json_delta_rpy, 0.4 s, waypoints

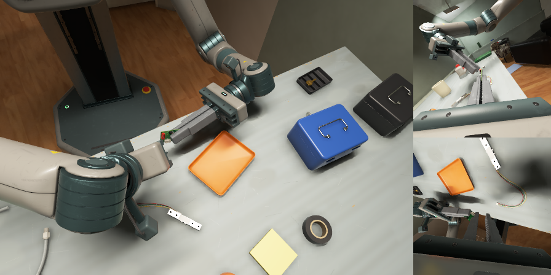R 591 121 103, -50 31 -81, -3 -94 -34, 20. L 554 184 82, 30 -94 -12, -90 -24 -37, 3. Camera 834 110 621, -42 23 -88, 33 94 9

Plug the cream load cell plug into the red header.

{"right": {"position": {"x": -3.5, "y": -7.7, "z": -9.1}, "rotation": {"roll": -17.2, "pitch": -6.1, "yaw": -22.5}}, "left": {"position": {"x": -0.1, "y": 0.1, "z": 0.1}, "rotation": {"roll": 0.1, "pitch": -0.1, "yaw": 0.0}, "grip": 0.00}}
